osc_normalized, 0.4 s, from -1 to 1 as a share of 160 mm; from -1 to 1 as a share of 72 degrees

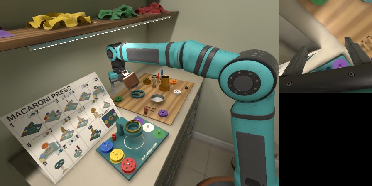R 776 -178 138, 0 1 -100, -59 -81 -1, 76. Camera 337 404 559, 41 -75 -52, -89 -46 -4

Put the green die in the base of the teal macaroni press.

[0.333, -0.247, -0.341, -0.004, 0.003, 0.025, -0.38]
